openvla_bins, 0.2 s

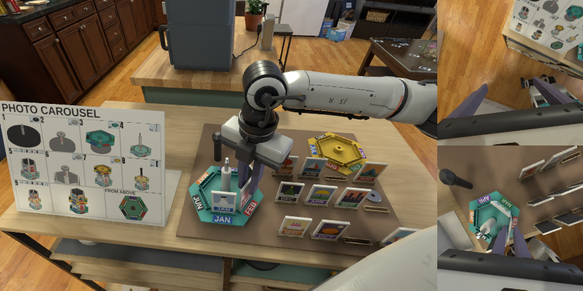R 70 95 512, 0 72 69, 81 41 -43, 18. L -472 86 163, 0 72 69, 90 -30 32, 128. Base. Head -26 44. Camera 1350, 0 -72 -69

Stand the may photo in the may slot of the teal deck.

130 114 113 128 131 131 36 128 128 128 128 128 128 255 128 128 128 128 128
